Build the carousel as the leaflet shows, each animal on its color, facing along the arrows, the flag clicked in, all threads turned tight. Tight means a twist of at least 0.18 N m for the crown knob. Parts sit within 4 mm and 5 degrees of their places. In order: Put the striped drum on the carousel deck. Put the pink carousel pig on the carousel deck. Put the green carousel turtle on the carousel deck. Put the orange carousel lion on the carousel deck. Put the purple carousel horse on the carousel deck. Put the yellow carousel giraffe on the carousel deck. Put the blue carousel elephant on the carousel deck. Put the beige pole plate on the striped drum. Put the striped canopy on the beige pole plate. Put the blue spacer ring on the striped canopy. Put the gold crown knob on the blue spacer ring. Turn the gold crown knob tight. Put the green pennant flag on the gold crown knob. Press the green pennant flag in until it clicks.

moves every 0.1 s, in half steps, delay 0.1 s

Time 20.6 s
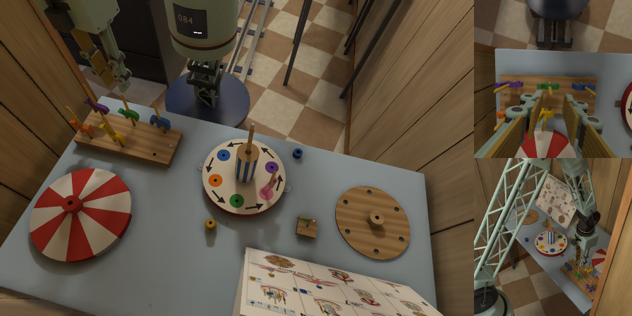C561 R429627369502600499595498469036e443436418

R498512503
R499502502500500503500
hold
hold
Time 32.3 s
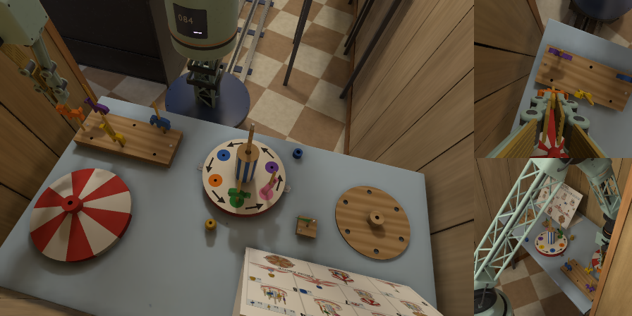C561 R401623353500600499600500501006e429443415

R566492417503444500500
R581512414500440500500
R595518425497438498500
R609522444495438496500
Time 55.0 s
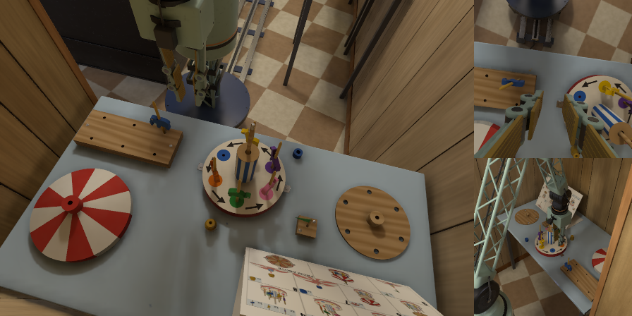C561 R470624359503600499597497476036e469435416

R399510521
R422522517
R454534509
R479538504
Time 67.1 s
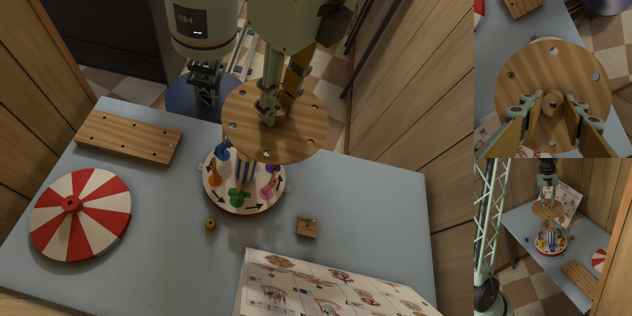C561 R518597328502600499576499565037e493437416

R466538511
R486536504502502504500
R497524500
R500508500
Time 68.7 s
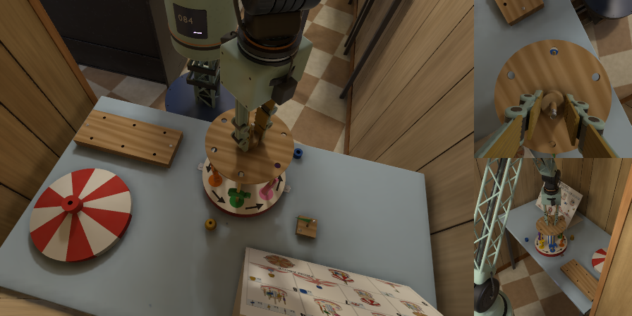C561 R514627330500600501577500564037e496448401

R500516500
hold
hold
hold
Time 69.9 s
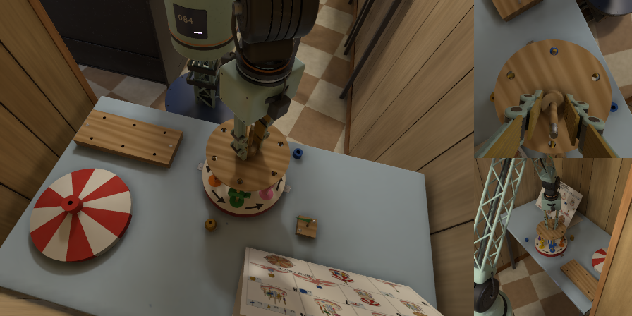C561 R514635330500600500578500563037e497454395

hold
R500502500500500500528
hold
hold
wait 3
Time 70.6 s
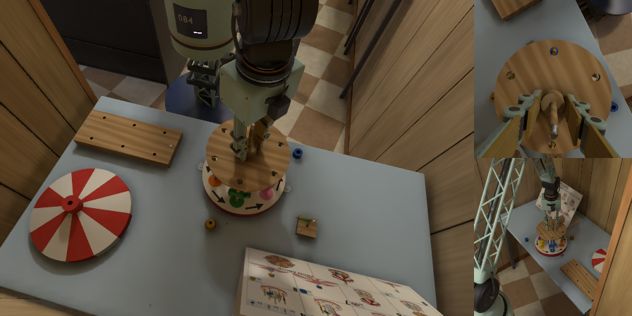C561 R514636330500600500578500563054e497454395

hold
hold
R499488502
R499470502
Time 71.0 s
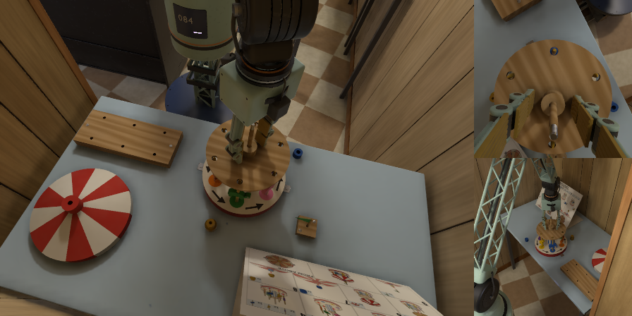C561 R514635330500600500578500563065e497454395

R489450507
R477436513
R456440526
R432458538
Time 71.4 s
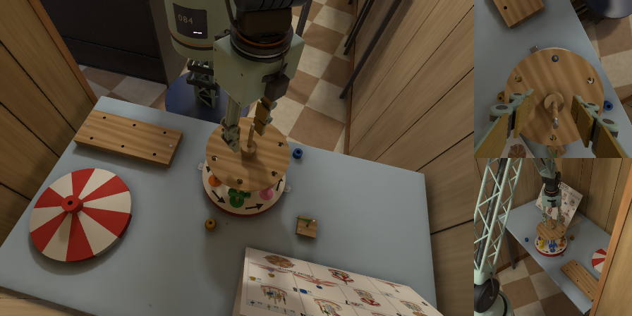C561 R510624332500600499578500563065e494448402

R410486546
R399508550
R392524539502500501540
R387528520503500502540
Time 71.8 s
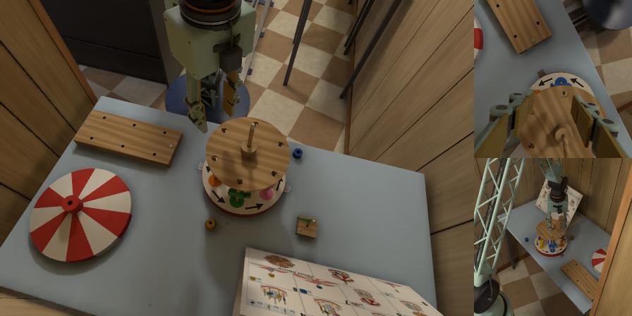C561 R487623343501600499578500563065e479440409

R386530496503500502540
R389532473502500504540
R394532454502500504540
R401532442501500506540
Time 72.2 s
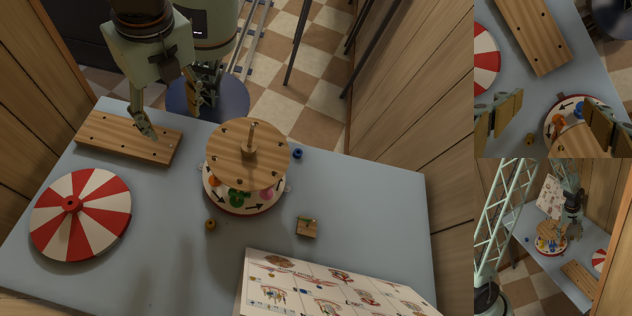C561 R466628339502600500577499563109e468444404

R400532436499500504540
R401532434499502504529
R400532433
R401532434
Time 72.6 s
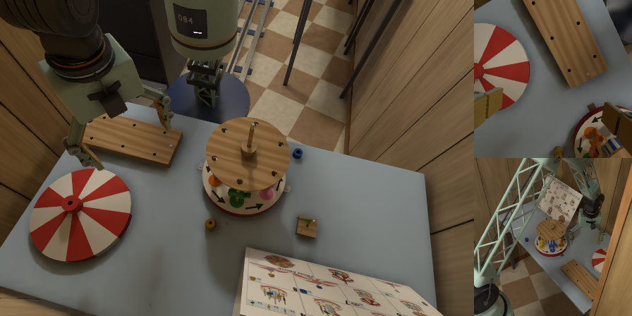C561 R444635326502600502578497563160e455453393

R401532434
R401532434
R403536436
R405540437
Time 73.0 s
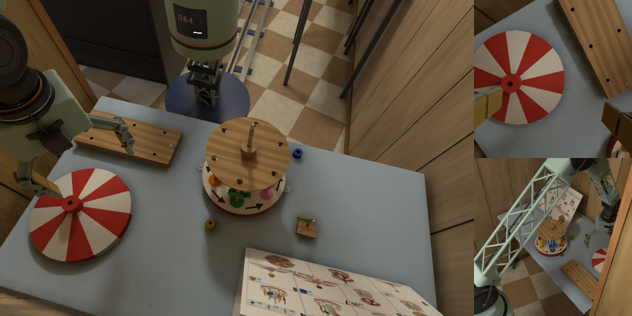C561 R420643310502600502578497563160e438468382

R420550444
R441564461
R466566475
R484554488
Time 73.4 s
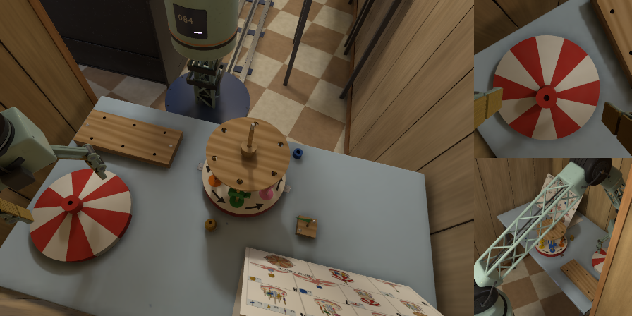C561 R407655301502600502578497563160e429482374

R495532496
R500514500
hold
R501500498
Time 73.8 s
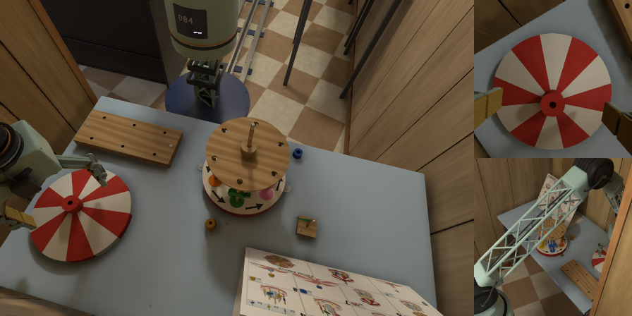C561 R406660301500600501578499563160e429484372

hold
hold
R501504498500500500460
R501508498500500500460
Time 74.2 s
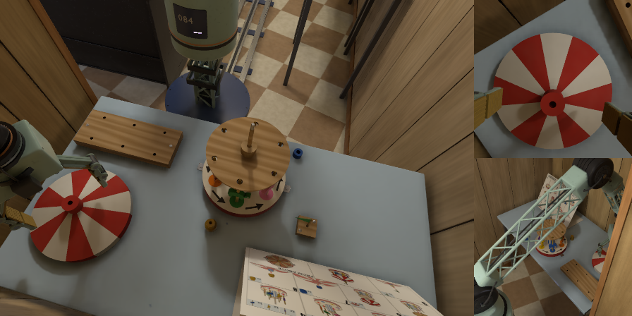C561 R406660301500600500578500563160e429484372

R500508497500500500460
R500502500500500500460
R500500500500500500460
R500500500500500500460
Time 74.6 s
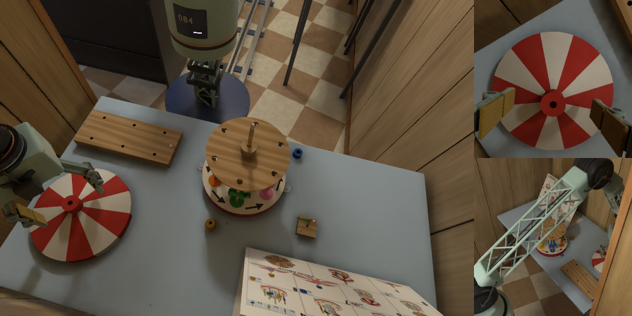C561 R407661300500600500578500563112e429485372

R500500500500500500460
R500500500500500500460
R500500500500500500460
R500500500500500500462
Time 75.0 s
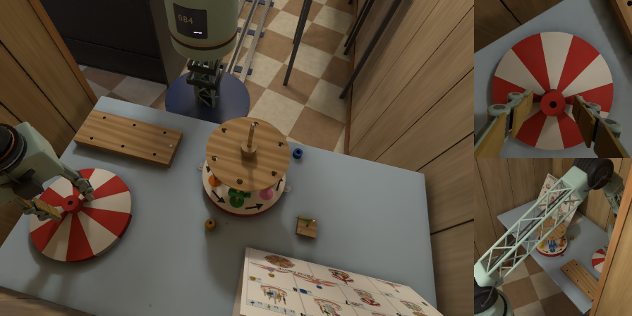C561 R407661300500600500578500563062e429485372

hold
hold
hold
R500496500
R502480501500500500492
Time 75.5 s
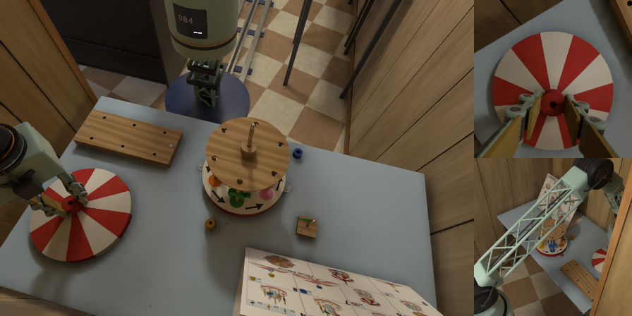C561 R407661300500600500578500563038e429485372

R506460502
R523436506500504500500
R543422511500506500500
R566418520502506501500
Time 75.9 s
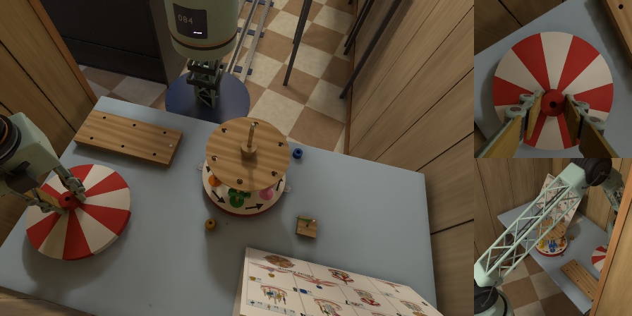C561 R409653301500600499579500562038e432479375

R582418522503506500500
R591418524504506498500
R590418525504506498500
R591420524502506497500
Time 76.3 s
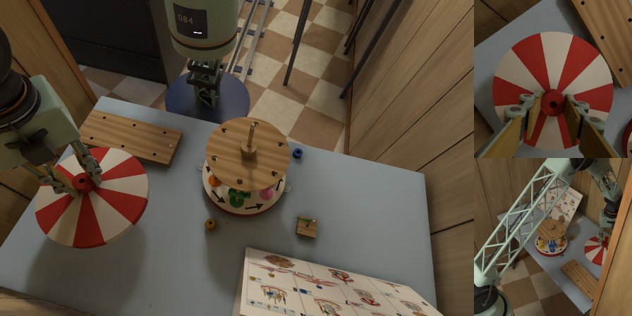C561 R428632306499600499582502557038e447460388

R589420523504506495500
R590418525505508497500
R591418524504508498500
R591420524502506497500
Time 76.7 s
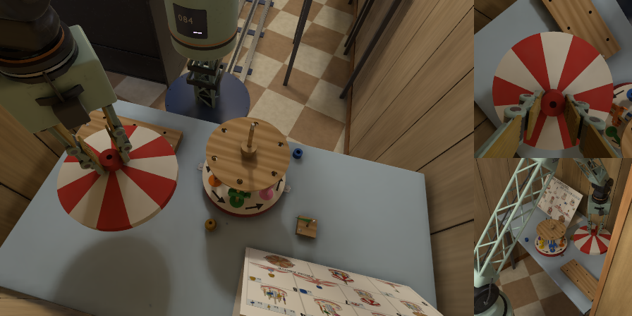C561 R447614311499600499585502552038e460447400

R590420525502506497500
R588420524502506497500
R591420524505506497500
R595426525505506497500
